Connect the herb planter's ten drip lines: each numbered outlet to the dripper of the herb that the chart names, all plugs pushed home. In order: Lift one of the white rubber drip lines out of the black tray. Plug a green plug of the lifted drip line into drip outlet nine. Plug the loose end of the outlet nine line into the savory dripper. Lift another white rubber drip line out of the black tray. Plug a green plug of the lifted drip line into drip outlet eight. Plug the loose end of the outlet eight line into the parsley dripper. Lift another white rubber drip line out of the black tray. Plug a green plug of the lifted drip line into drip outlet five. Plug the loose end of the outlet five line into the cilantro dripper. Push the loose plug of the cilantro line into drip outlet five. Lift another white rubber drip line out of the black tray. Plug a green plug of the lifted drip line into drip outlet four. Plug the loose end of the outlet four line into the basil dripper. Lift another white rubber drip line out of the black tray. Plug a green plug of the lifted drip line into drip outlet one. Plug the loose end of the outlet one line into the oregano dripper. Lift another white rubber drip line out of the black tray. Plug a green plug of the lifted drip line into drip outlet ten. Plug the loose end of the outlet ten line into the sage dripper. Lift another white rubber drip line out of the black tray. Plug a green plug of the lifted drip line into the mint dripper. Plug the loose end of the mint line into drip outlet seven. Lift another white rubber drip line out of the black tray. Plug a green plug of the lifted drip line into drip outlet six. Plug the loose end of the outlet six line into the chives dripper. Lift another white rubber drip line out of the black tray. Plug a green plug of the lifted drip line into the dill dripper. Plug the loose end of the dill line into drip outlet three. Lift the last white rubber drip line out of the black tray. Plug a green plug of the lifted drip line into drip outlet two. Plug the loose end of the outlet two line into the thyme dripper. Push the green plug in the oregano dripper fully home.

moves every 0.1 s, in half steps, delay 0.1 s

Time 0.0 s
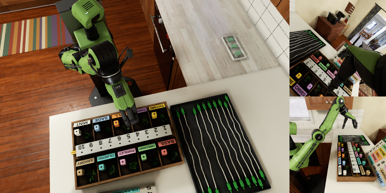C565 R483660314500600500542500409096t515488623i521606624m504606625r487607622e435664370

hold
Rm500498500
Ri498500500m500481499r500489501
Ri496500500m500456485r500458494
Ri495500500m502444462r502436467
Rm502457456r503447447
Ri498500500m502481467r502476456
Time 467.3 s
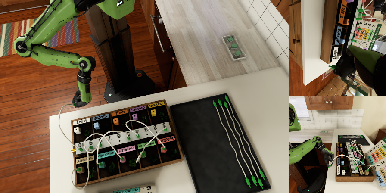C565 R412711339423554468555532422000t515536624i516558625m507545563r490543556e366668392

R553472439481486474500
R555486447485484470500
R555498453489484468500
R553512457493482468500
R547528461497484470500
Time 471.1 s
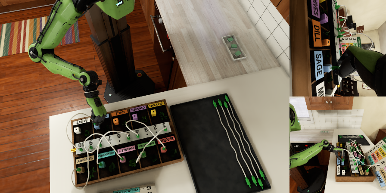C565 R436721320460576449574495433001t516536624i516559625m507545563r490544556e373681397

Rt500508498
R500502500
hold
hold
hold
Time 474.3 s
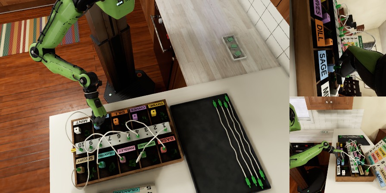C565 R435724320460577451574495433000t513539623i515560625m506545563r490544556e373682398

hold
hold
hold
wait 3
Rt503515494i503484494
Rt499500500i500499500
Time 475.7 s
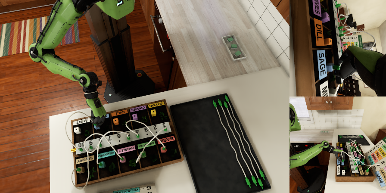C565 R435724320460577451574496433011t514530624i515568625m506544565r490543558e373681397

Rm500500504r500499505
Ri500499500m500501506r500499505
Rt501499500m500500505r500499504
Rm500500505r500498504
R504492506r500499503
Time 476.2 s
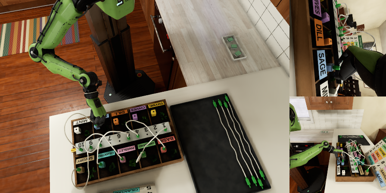C565 R435724320460577451574496433015t515526624i515569625m506543573r490541565e373681397

R512476514r500499503
R517462528498502500500r500500501
R517450544
R509454554502506504500r500500499
R497468560508512512500
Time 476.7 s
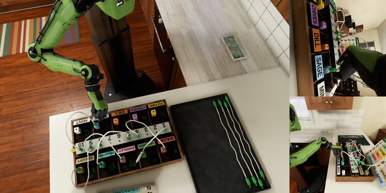C565 R438714329458577452573496431016t515525624i515569625m506543574r490540567e372680397

R491482554514518518500
R493490544518520520500
R497494536520518518500
R501496530520514516500
R501496524518510512500
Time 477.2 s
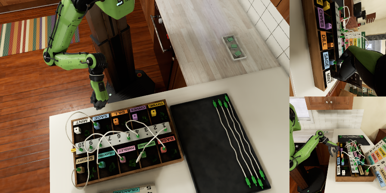C565 R436711341442576471561518423016t515525624i515569625m506543574r490540566e387695400

R502496520516508508500
R502496514510504506500
hold
hold
hold
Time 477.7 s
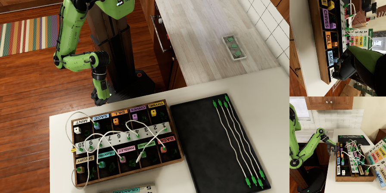C565 R437710344438575479558526423016t515525624i515569625m506543574r490540566e393699399

B500500503
R500500500 B500500510
B500500522
R502500500 B500500534
B500500544
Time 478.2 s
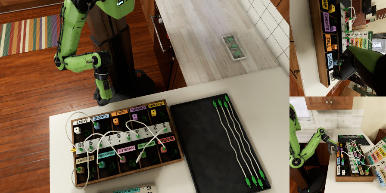C565 R443710344439575475562526426016t515525624i515569625m506543574r490540566e397699396

B500500553
R502500500 B500500562
B500500569
R502500500500500500500 B500500575
B500500578
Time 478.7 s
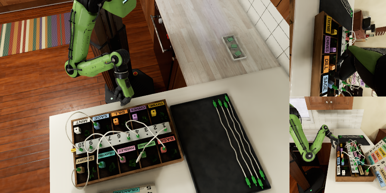C565 R473710344446575462577526442016t515525624i515569625m506543574r490540566e416699384

R502500502 B500500580
B500500581
B500500580
B500500577
B500500572
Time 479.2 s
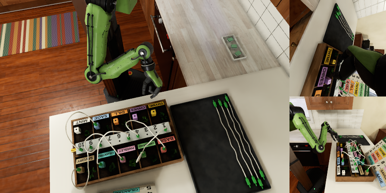C565 R508710355460576448591526467016t515525624i515569625m506543574r490540566e442699377

B500500565
B500500558
B500500549
B500500538
B500500527
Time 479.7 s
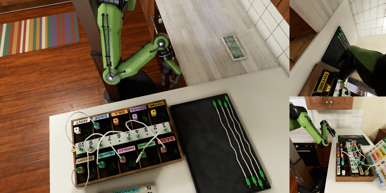C565 R530710367471575441595526486016t515525624i515569625m506543574r490540566e461699376

R498500500 B500500516
R498500498
hold
R498500500
hold
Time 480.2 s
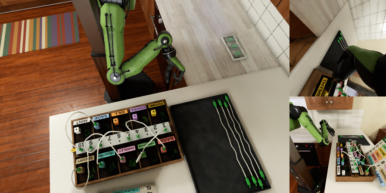C565 R532710369472575440596526488016t515525624i515569625m506543574r490540566e463699376

hold
R526514493500496498500t500502500i500498500
R556528485502494494500t500505500i500496500
R576536478504492492500i500496500
R585538476504490490500t500504500i500496500
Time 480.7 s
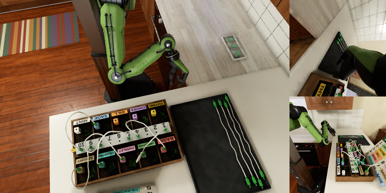C565 R542715366477577440597523492011t515529624i515566625m506543574r490540566e466700378

R591542476502490488500t500500499i500499500
R591544476502490488500t500508498i501492498m500500499r500500498
R589546476502488486500t500501500i500497500m499500500r500500499
R587548476502488486500t500508499i501491498m500500499
R587548476502490486500t502516495i503483494m500500497r500501498
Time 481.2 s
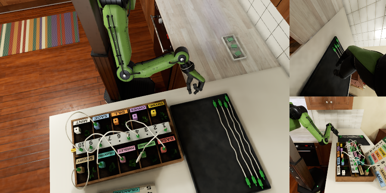C565 R566727359490580441599513502003t515534623i516560625m506543574r490540565e477703383

R589546476502490486500t500502500i500498500m500501500r500500501
R593540476500490484500t500493502i499508503m500500501
R594536478500490484500
R586536482500490484500m500500501
R574536484500492486500
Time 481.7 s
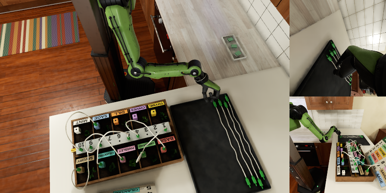C565 R590738352505580441600501510005t515532624i516561626m506543574r490540566e492702388

R552536491500494490500
R532536495500494492500
R514524500
hold
hold
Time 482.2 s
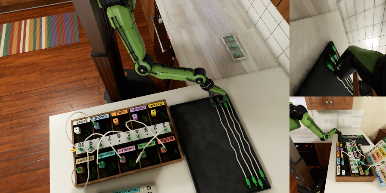C565 R598744351511580441599496513006t516532624i516562626m506544574r490540566e498701391

hold
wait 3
R500514496498498500500
R502526492496494500500
R502530494
R502524498
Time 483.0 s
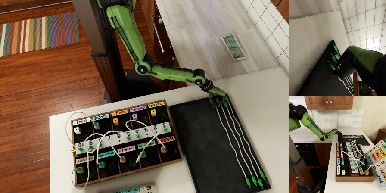C565 R598748350513579440599496516006t516532624i516562626m506544574r490540566e498701391

hold
Rt501500500
R500506498500500500500i500500499
hold
Rt502500500
Rt502504500i500497500
R498504500t502505500
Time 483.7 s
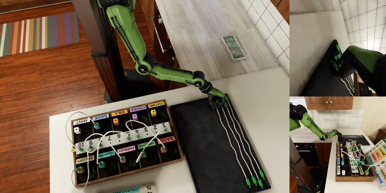C565 R598750350513579440599496516005t513532624i516561625m506544574r490540566e499701391

R498500500
Rt501505500i500496500
Rt501504500i500496500
Rt501504500i500496500
Rt501505500i500495500
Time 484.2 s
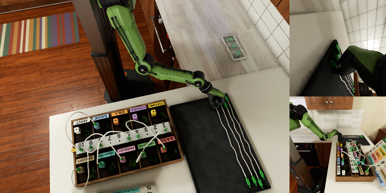C565 R598750350513579440599496516000t514538624i516557626m506544574r490540566e498702391

Rt501502499i500497499
Rt502508497i502492497m500500498r500500498
R500498500t502514495i502486495m500500497r500500497
R502480500498500500500t502514496m500500497
R498462504t502512497i502489497m500500497r500500497
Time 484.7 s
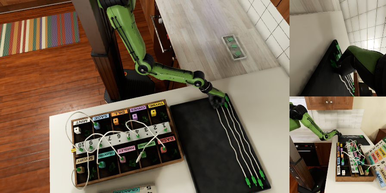C565 R598748350513578439599496516000t514538624i516555626m506544571r490540564e498702391

R478460520500500500500t501508498i501492498m500500497r500500497
R455472539502498500500t501507498i501493498m500500497
R441484549504498500500t501508498m500500497r500501498
R439490551504496502500t501509497i501491497m500500497r500501498
R439494551504496502500t502511497i502490497
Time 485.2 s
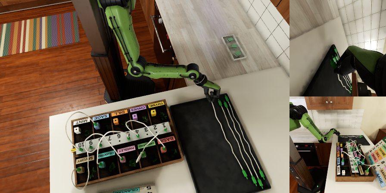C565 R587741359514579441598496518000t514538625i516555626m506544567r490541560e485706391

R439498553506496502500t502512496i502489496m500500497r500501498
R437500553506496502500t502513496i502488496r500501498
R437502553506496502500t502514495i502487495m500501498r500501498
R437504553506494502500m500501498r499501498
R437506553506494504500
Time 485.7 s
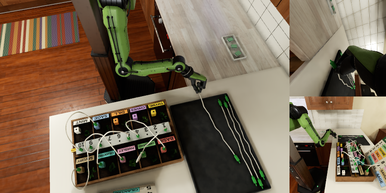C565 R571741374516582446597496522000t514539625i516555626m506545564r490542557e468709394

R439508553506494504500
R439510551508494504500
R437512551508494504500
R439516551508494502500
R441524551508494502500
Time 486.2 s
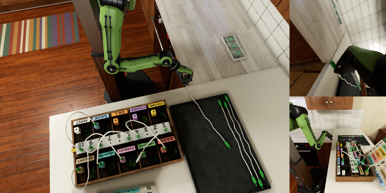C565 R555744388516586452596497527000t514539625i516555626m506545563r489543556e452709400

R443532549508492502500t502512496i502488496
R445536547506492502500t501509497i501492497
R449538543506494500500t501508498i501493498m500499502r500500501
R457534537506496500500m500499503r501499502
R467526529504496500500
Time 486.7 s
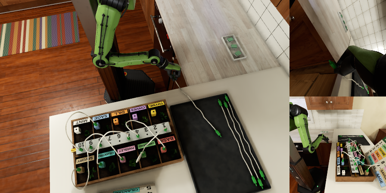C565 R541753399519589458595495532000t514539625i516555626m506544564r489542557e437707409

R480514516m500500502r500499502
R492506506
hold
hold
Rm500500501r500500501
Rt501503499i500497499m500500502r500500502
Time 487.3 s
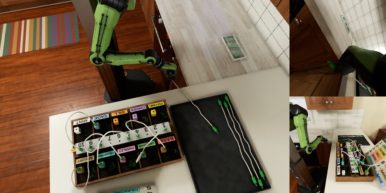C565 R539755401519589459594495533000t514539625i516555626m506544566r490541559e435706411

Rt501493499i500506499m500501504r500499505
Rt501487499i499512499m500499507r500499505
Rt501487499i499513499m500499506r500499505
Rt500491500
Ri500504500
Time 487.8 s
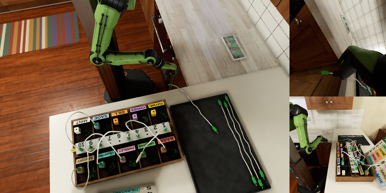C565 R539755401519589459594495533014t515526624i515568625m506543574r490540566e435706411

hold
hold
hold
R502502500500502502500
R510516500500504512500
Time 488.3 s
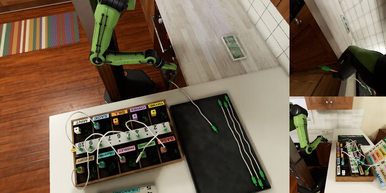C565 R539755401518589459594496533016t515525624i516569625m506543574r490540566e435706411

R520532500501506522500
R528538503503506528500
R528534507503506528500
R524524509505504524500
R516514508502502518500
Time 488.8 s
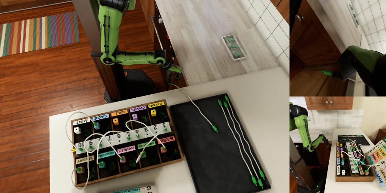C565 R544764402496592461594516529016t515525624i516569625m506543574r490540566e451712416

R508506506502500510500
hold
hold
R500500500
hold
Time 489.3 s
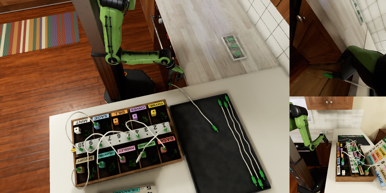C565 R545764403492592462594520529016t515525624i516569625m506543574r490540566e455713416

hold
hold
hold
hold
hold
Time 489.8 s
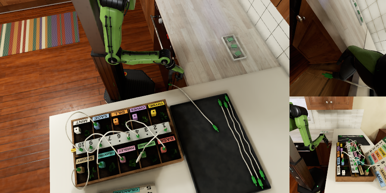C565 R545764403492592462594520529016t515525624i516569625m506543574r490540566e455713416

hold
hold
hold
hold
R496504498502506506500
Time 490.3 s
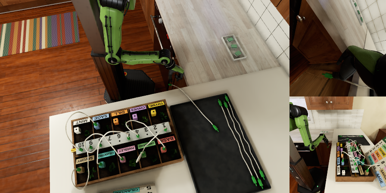C565 R545764403492592462594520529016t515525624i516569625m506543574r490540566e455713416

R492506494504510514500
R490508492504514518500
R488508490504518520500
R486512490504516518500
R488516490502512514500
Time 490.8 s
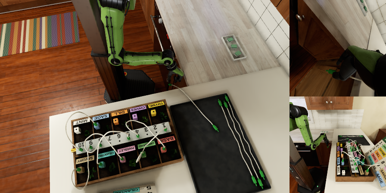C565 R541767401475591468593532518016t515525624i516569625m506543574r490540566e460713414

R488522490
R492522490
R494514494
R498504498500500500500
R500500500
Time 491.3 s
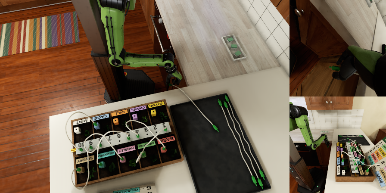C565 R539771399471590469592535516016t515525624i516569625m506543574r490540566e460713413

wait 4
Rt500505500i499496500
hold
R502498498t500505500i500496500
Rt500504500i500495500
R500500500t500504500i501495500
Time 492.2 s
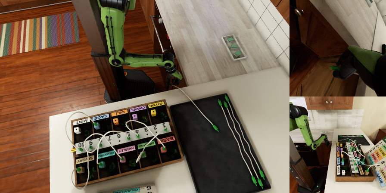C565 R540771399471590468592536515009t515530624i515565625m506543574r490540566e460713413

Rt500504500i500495500
Rt500504500i501495500
Rt500504500i501495500
R500496500500500500500t500501500i500499500
R504474500t501506498i501494498m500500499r500500499
